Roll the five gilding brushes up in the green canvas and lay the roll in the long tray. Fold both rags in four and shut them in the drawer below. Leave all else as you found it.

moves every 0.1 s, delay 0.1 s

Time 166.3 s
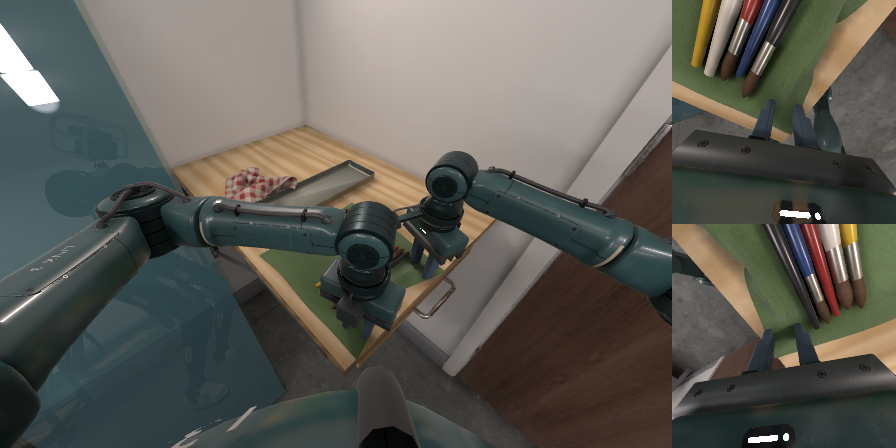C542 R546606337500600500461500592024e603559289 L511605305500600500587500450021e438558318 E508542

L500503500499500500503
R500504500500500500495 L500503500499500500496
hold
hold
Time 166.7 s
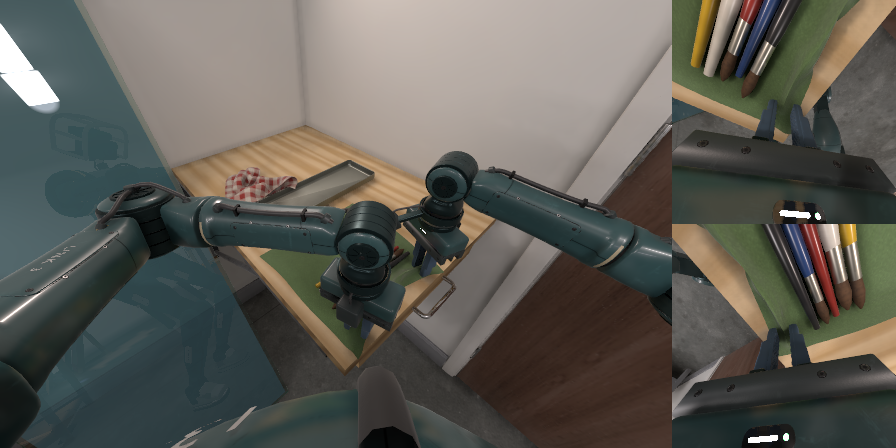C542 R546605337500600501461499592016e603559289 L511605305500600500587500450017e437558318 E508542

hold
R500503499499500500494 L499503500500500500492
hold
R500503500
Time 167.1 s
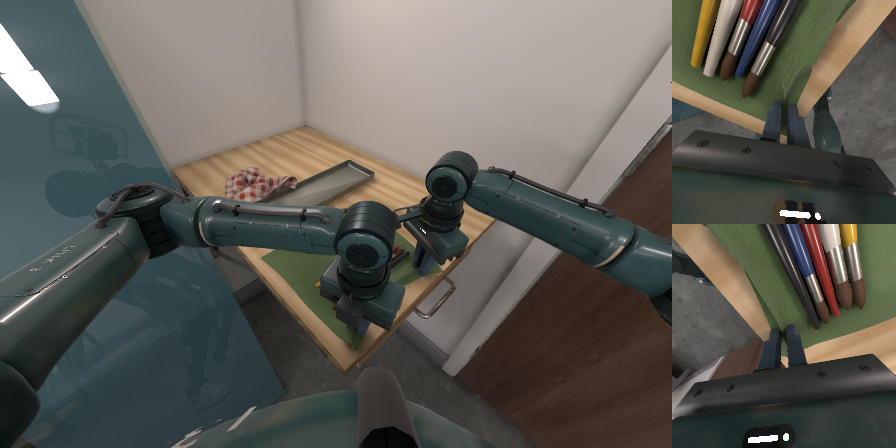C542 R546605336500600500461500592010e603559289 L511605305501600500587500450010e437558318 E508542

hold
R500503500500500500497 L500503500500500501497
R500504500500500500497
R500504500500500500503 L500503500500500500503
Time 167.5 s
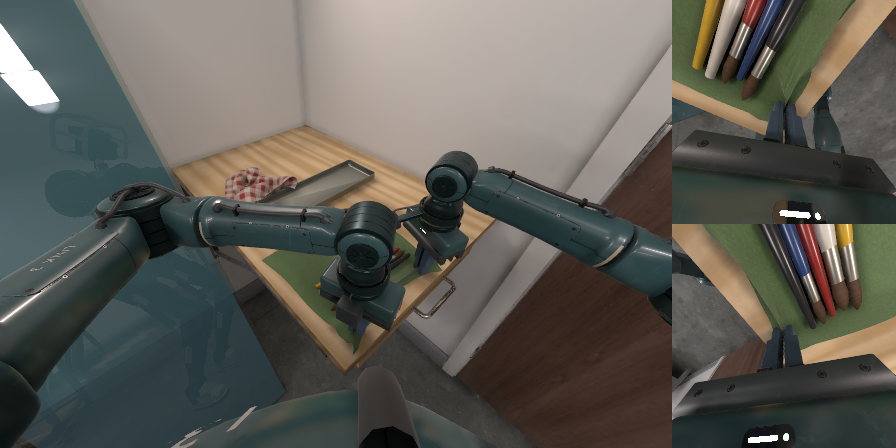C542 R546605336500600500461500592005e603559289 L511605305500600500587500450004e438558318 E508542

R500500500 L500500500500500500500
hold
hold
hold
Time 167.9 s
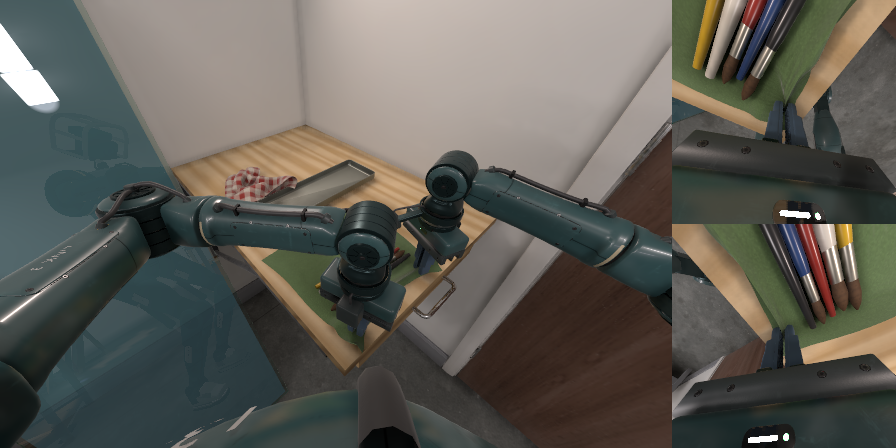C542 R546605336500600500461500592005e603559289 L511605305500600500587500450006e438558318 E508542

R500501501
R500501501500500500495 L500501500500500500494
R500501500
hold
R500502500 L500502500
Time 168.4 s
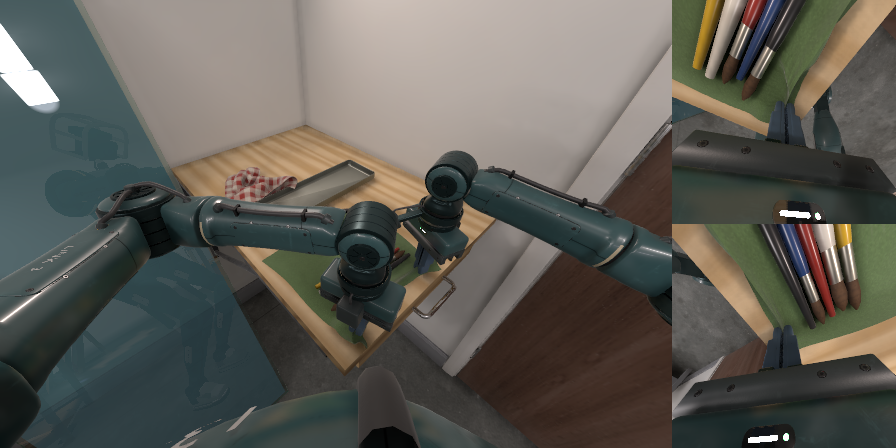C542 R546605336500600500461500592002e603559289 L511605305500600500587500450002e438558318 E508542

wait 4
L500501500
hold
hold
R500499500500498500500 L500499501500502500500
R501496501500495500500 L499496502500504500500
R501492503500493500500 L499491502500507500500
R500489504500491500500 L498488502500508500500
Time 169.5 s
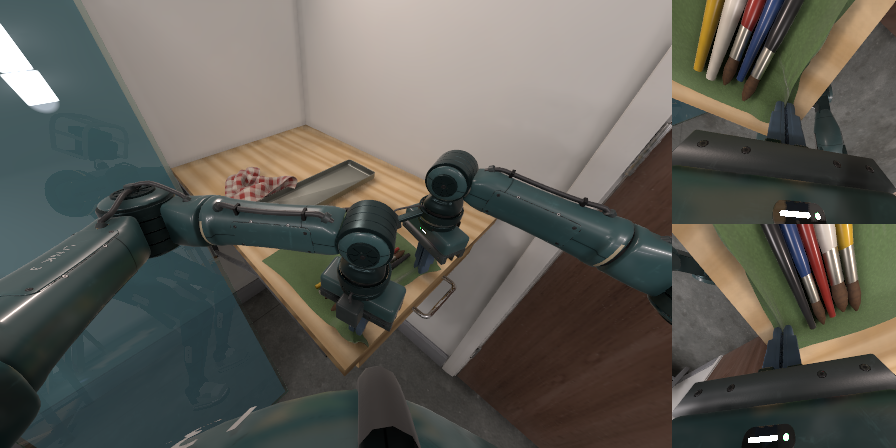C542 R546604337500600500457500590002e603558289 L511604305500600500585500447002e437557318 E508542

R498488505499490500500 L497488504500509500500
R497489506499491500500 L496490506499509500500
R497490507500491500500 L496490507499509500500
R497490507501491500500 L496490507500508500500
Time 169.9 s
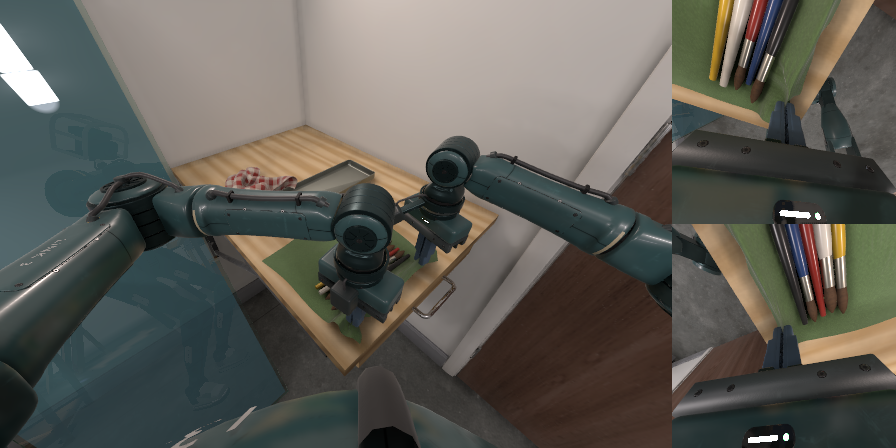C542 R545600339500600499445501584002e601555292 L510599307500600500577500436002e436554319 E508542

R496491508500492500500 L495491507500506500500
R494493509500494500500 L493493508500505500500
R493495510500495500500 L492495509500505500500
R494495510500496500500 L492496509500504500500
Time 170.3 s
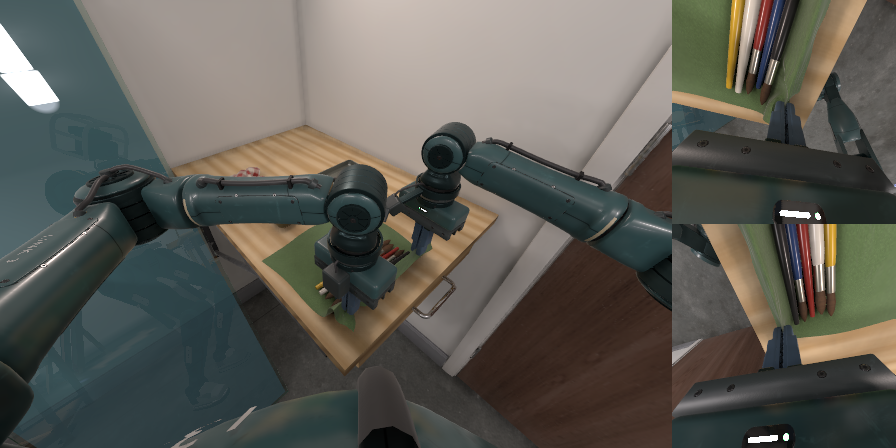C542 R543596342500600500436500577002e598553294 L507596310500600500571500430002e433552318 E508542

R494496510500496500500 L493496509500504500500
R493497510501497500500 L492496509500503500500
R492498510 L491498509
R492499510 L491500509
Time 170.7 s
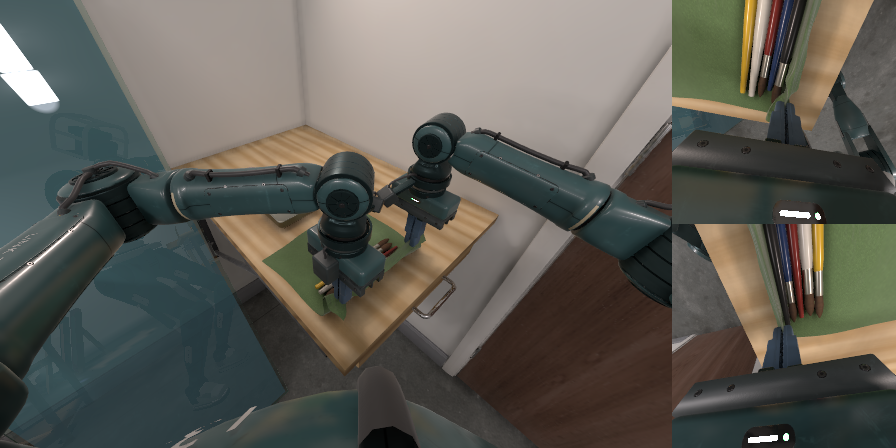C542 R540595346500600500433500574002e595552296 L504594314500600500568500426002e430551318 E508542

R492500510 L492500509
R492500510 L492500509
R493500508 L493500508
R495500506 L494500506
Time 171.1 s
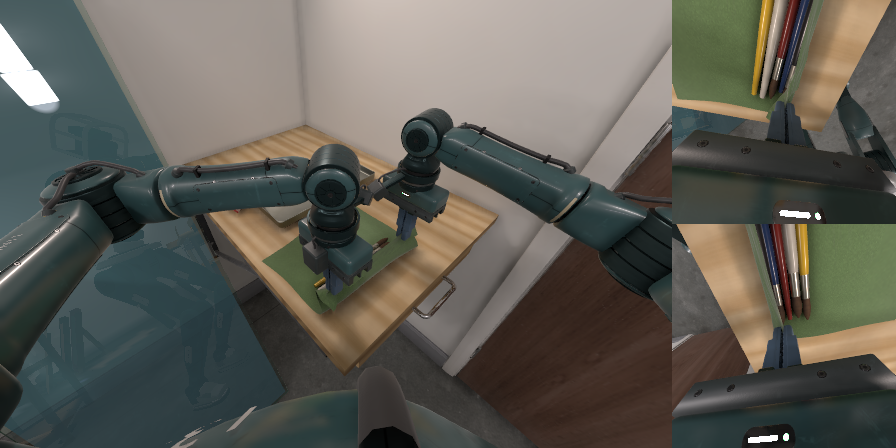C542 R536594350500600500433500574002e589551299 L501594318500600500568500426002e426550317 E508542

hold
hold
hold
hold
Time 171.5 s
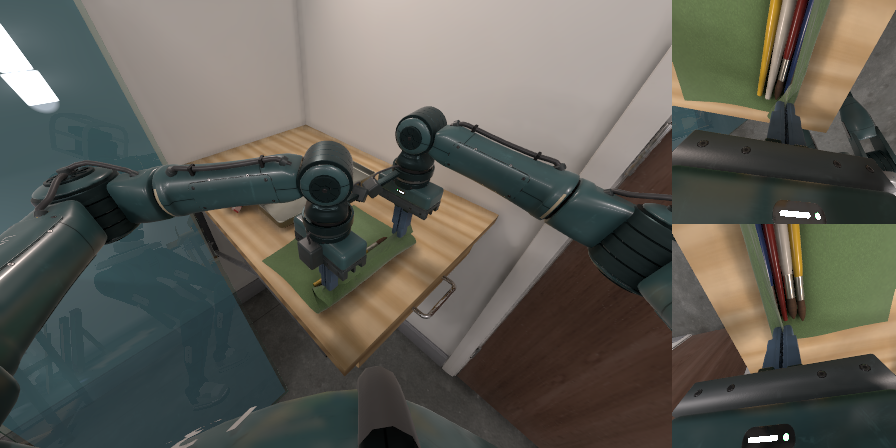C542 R535594351500600500433500574002e588551299 L499594319500600500568500426002e425550317 E508542

R499502501497500498500 L499502501498501499500
R499503502495500496500 L498503502496501496500
R497504503492500493500 L497504503493500493500
R497504503491500491500 L496505504490500491500
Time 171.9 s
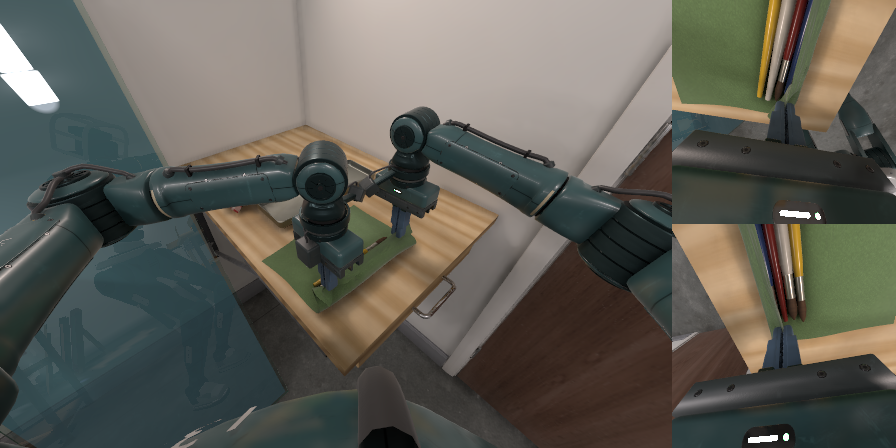C542 R535596352505600493433508574002e583550301 L499595320505600494567492426002e422552316 E508542

R496505504490500490500 L496505504489500491500
R497506504491499491500 L496506505490500491500
R497507503494499494500 L497507504
R498508502 L497509503498500498500
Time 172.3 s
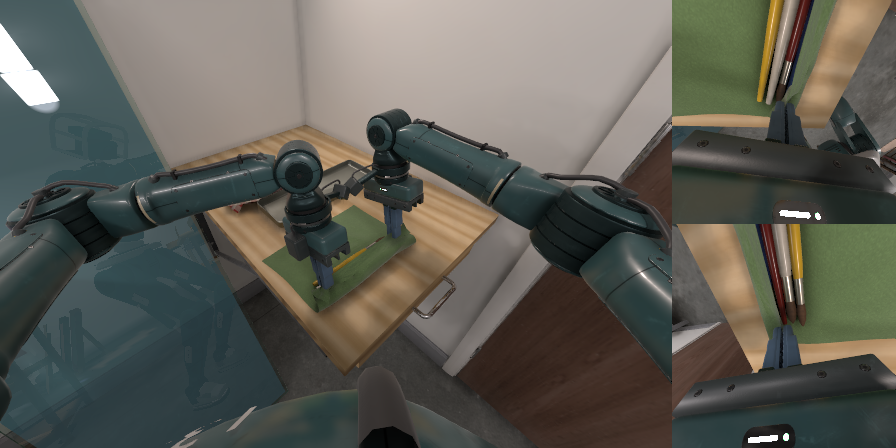C542 R534598353517597481435526571002e570548304 L497598322517597481565475428002e417556313 E508542

R498507502 L498508502
R499506502 L498506502
R499503501
hold
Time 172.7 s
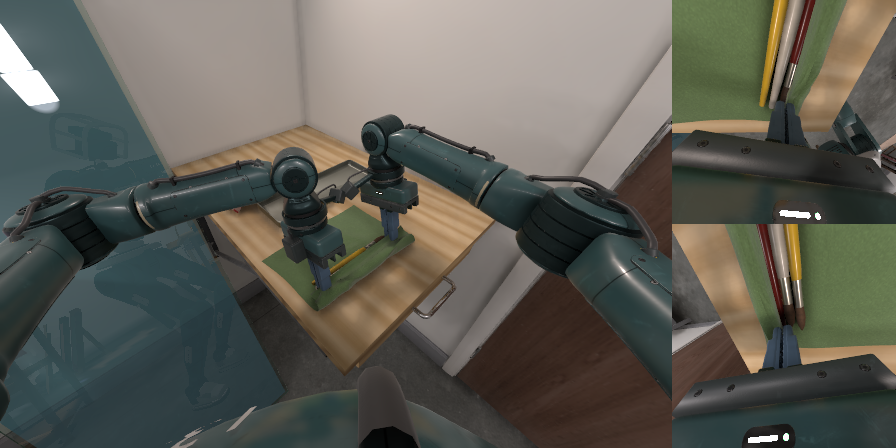C542 R533600354517597481435526571002e568549304 L497600322517597481565475428002e416557312 E508542

L500501500
hold
hold
hold
R500501500500500500520
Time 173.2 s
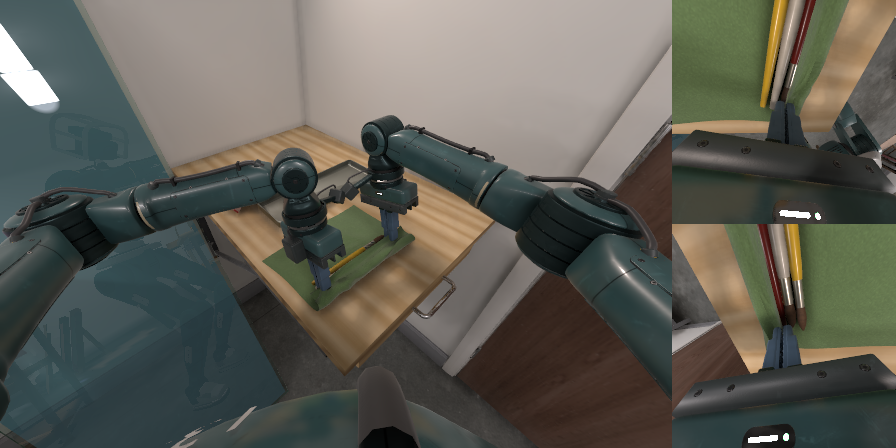C542 R533600354517597481435526571002e568549304 L496600323517597481565475428002e416557312 E508542

hold
R500500500
hold
hold
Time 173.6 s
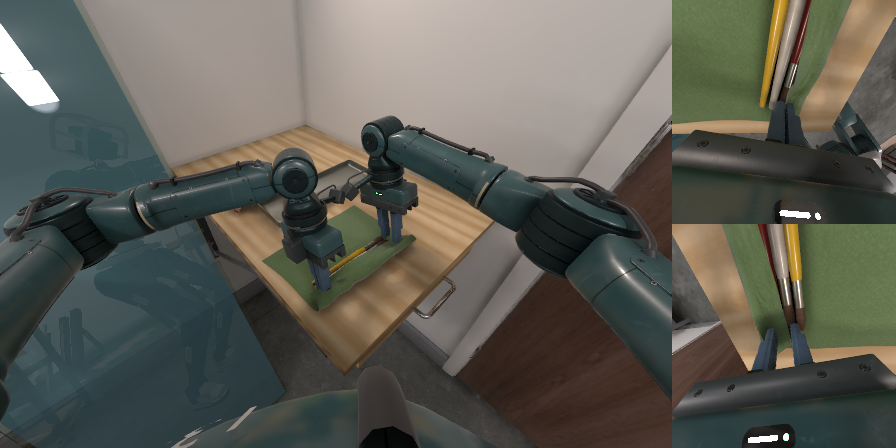C542 R533601354517597481435526571022e568549304 L496600322517597481565475428002e416557312 E508542

hold
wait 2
R498497502500500500505
R495493505499500500513
R492488508
